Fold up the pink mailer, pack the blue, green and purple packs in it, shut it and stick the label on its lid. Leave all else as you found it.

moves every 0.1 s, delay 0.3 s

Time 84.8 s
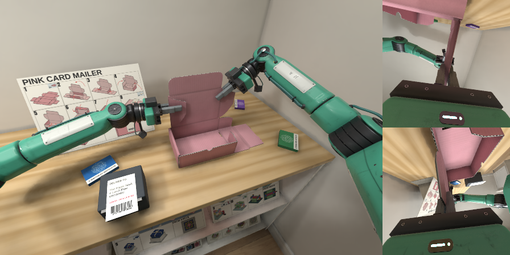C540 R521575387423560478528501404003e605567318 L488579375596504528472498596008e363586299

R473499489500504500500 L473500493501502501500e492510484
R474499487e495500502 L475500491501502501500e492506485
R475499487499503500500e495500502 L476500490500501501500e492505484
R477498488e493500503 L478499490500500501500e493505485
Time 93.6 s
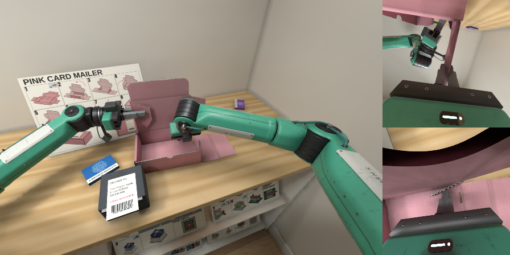C539 R491617372491590542598500521000e586576325 L459580368598502520480497598008e354595281

R543492492485499497500
R546488495486500497500
R547482497487500497500
R544478497488500498540
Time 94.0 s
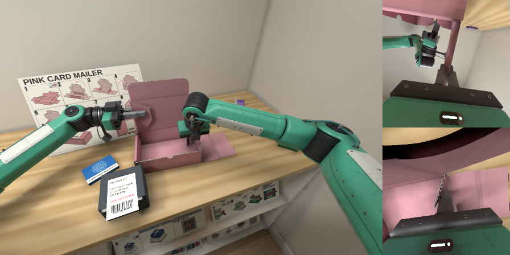C539 R504616366495597522598500521000e595574322 L459580368598502520480497598008e354595281

R540471496490500499540
R533469494493500500540e521476492
R520479495497500500540e515479494
R508491497499500500540
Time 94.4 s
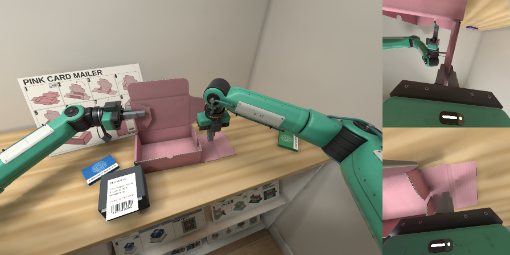C539 R523608365498600504598501521019e606568318 L459580368598502520480497598008e354595281

R500500499499500500540
R500500501500500500522
R500500500
R500502499
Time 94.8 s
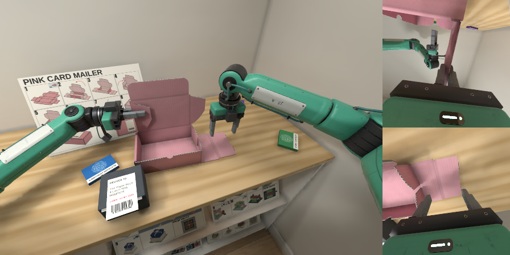C539 R530601364498600500598502521098e610563317 L459580368598502520480497598008e354595281

R500516501
R500532504
R500540505500499500500
R500539504
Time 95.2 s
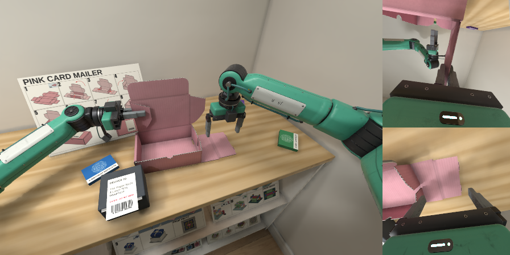C539 R529602364498600500598502521110e610564317 L459580368598502520480497598008e354595281

R500528502500499500500
R500518500
R501509500
R501506499
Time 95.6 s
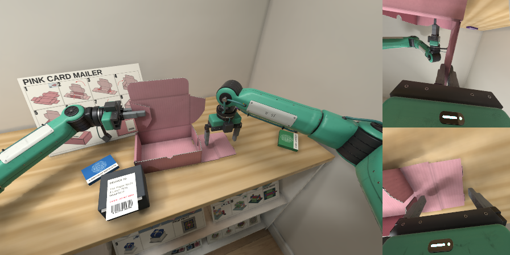C539 R529616365498600500598502522110e609570316 L459580368598502520480497598008e354595281

R501506499500500499477
hold
hold
R501506499
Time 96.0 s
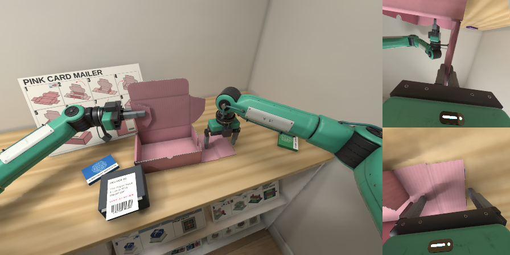C539 R529620366498600500597502523110e609572316 L459580368598502520480497598008e354595281

hold
hold
R500506499
R500507499500500499506
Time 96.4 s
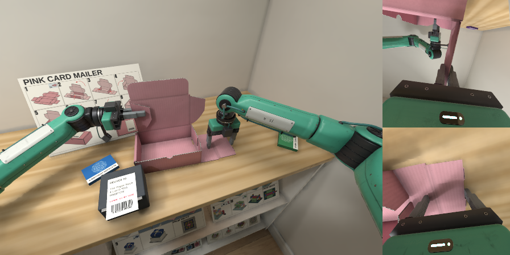C539 R529620366497600500597503522091e609572316 L459580368598502520480497598008e354595281

R499507499500500495490
R498507499502500489500
R496507498503500483493
R495507498504500481500
R495508498504500481489e471486514
R495508498504500481500e471480513
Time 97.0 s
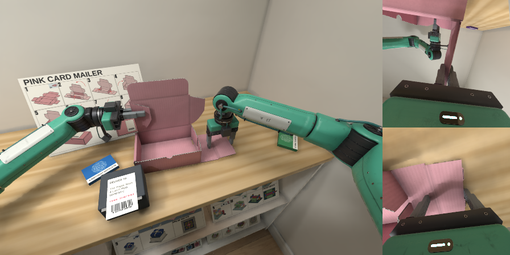C539 R529619367509600503597491522087e605569319 L459580369598502520480497598008e354595282

R494509498503500481500e468476513
R494509498503500481500e466476512 Le500499501
R494510498503500482500e464477510
R494510498503500483488e464478508
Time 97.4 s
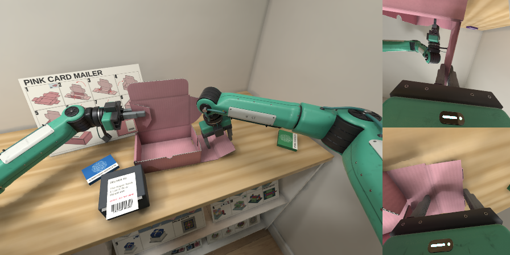C539 R529616367533594508592466521085e595559324 L459580369598502520480497598008e354595282

R494511498503500483500e461482507
R495512498503499483500e461483505
R496513498502499487500e469489503
hold
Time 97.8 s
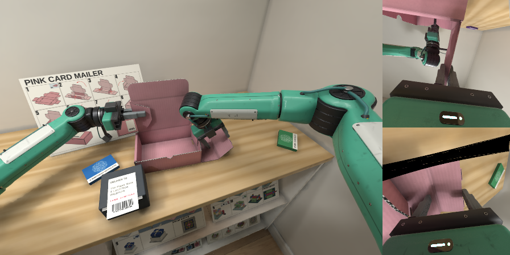C539 R527613367556582513580442517079e581547328 L459580369598502520480496598008e354596283

R499515499500499497500
R499511499e493497500
R499506499500499499520e493491499
R499501499e493490499
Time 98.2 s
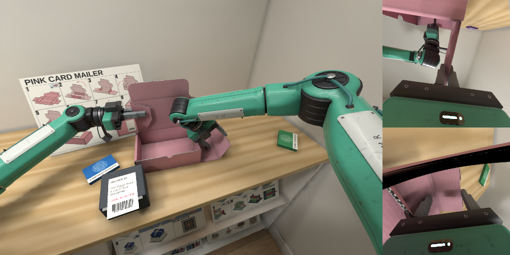C539 R526612366565575514573434516075e574542328 L459580369598502520480497598008e354596283

R499495499e493486498
R497494499e490482497
R500491499499499503500e499477494
R509492501498500510500e518481493
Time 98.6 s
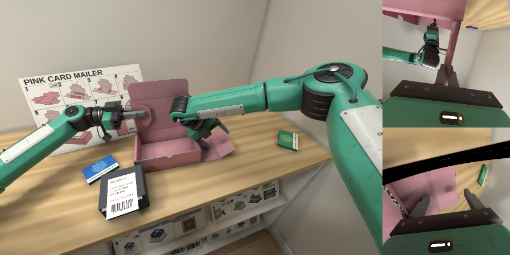C539 R527610366565574515573433516092e572537326 L459580369598502520480497598008e354595282

R515495502497501516500
R518497503496501518500
R516498503496500518500
R515499503496500518500
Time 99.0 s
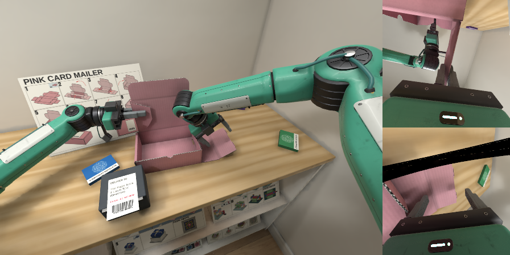C539 R530608366556582513580443518095e579530323 L460580368598502520480497598008e355595281

R515500503496500518460
R515500502496500518460
R515500502496500518460
R515501503496500517460
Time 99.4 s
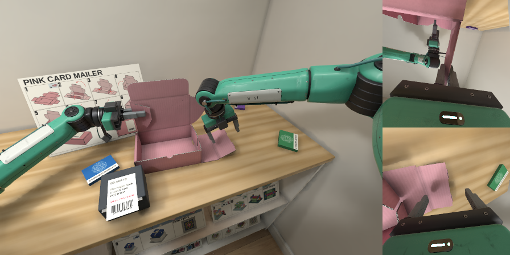C540 R536607367532594507592467521085e597532319 L459580368598502520480497598008e354595281

R514502504496500518460
R513502503496500518476
R513505503496500518500
R511508505496500517500
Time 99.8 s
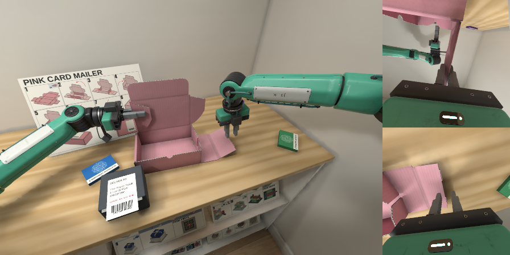C540 R541608369507600502597493522003e612539313 L459580368598502520480497598008e354595281

R508512505496500517500
R505516505496500518500e515525492
R502518503496500518500e512524493
R498519501496501518500
